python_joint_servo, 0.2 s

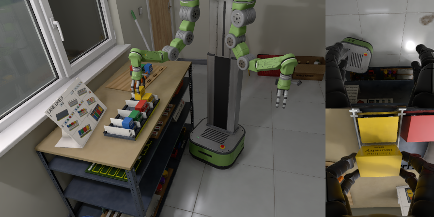R joints 11 23 30 59 120 143 94, 597 -312 141, 3 -8 -100, 95 30 0, 72, tips 18 -45 147, 18 43 147, -18 43 146, -18 -45 146. L joints 69 -19 49 84 117 152 -117, 213 528 89, 0 0 -100, 97 26 0, 126, tips 18 74 147, 18 -74 147, -18 -74 147, -18 74 147. Torso joints 768. Base. Camera 1617 781 957, -62 -55 -56, -60 79 -10
right.servo_j([0.186, 0.402, 0.529, 1.037, 2.087, 2.494, 1.639])
right.gripper.move(0.072)
right.move_thumb(0.018, -0.045, 0.147)
right.move_index(0.018, 0.043, 0.147)
right.move_middle(-0.018, 0.043, 0.146)
right.move_ring(-0.018, -0.045, 0.146)
left.servo_j([1.197, -0.329, 0.858, 1.467, 2.042, 2.648, -2.035])
left.gripper.move(0.126)
left.move_thumb(0.018, 0.074, 0.147)
left.move_index(0.018, -0.074, 0.147)
left.move_middle(-0.018, -0.074, 0.147)
left.move_ring(-0.018, 0.074, 0.147)
torso.move(0.768)
base.move(0.000, 0.000, 0.000)

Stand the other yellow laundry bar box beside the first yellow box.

right.servo_j([0.182, 0.406, 0.448, 1.066, 2.156, 2.391, 1.722])
right.gripper.move(0.058)
right.move_thumb(0.018, -0.031, 0.146)
right.move_index(0.018, 0.018, 0.143)
right.move_middle(-0.018, 0.019, 0.143)
right.move_ring(-0.018, -0.018, 0.142)
left.servo_j([1.198, -0.329, 0.857, 1.467, 2.042, 2.647, -2.036])
